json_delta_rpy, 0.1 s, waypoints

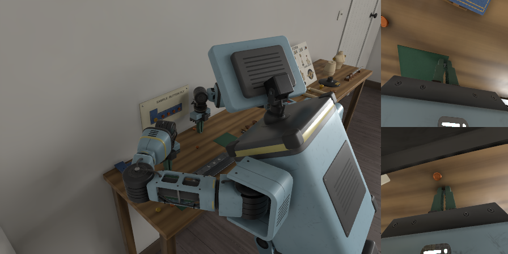R 615 -210 814, 0 0 -100, -9 -100 0, 6. L 530 130 817, 0 1 -100, -10 -100 -1, 7. Base. Camera -144 779 1623, 54 -65 -53, -77 -64 -1

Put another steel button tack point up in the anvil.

{"right": {"position": {"x": 0.0, "y": 0.0, "z": -3.0}, "rotation": {"roll": 0.0, "pitch": -0.6, "yaw": 0.0}, "grip": 0.07}, "left": {"position": {"x": -0.1, "y": 0.0, "z": -2.6}, "rotation": {"roll": -0.3, "pitch": 0.0, "yaw": 0.0}, "grip": 0.08}, "base": {"forward": -0.2, "left": -0.1, "turn_left": 0.0}}
